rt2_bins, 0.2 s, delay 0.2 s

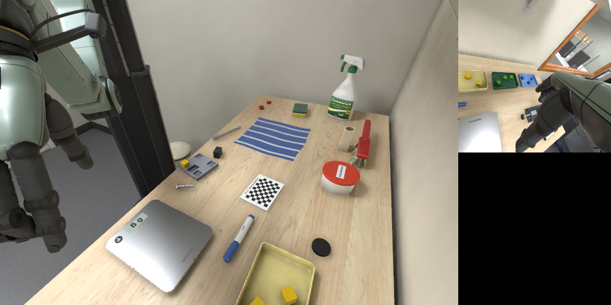R 711 78 293, 0 0 -100, 100 0 0, 105, tips 19 -13 148, 24 125 149, 5 97 145, -16 105 146. Camera 947 242 491, -78 18 -61, 26 97 -5

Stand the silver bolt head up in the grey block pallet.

0 128 128 128 128 128 128 76 128 128 128 128 128 128 128 128 128 128 129 125
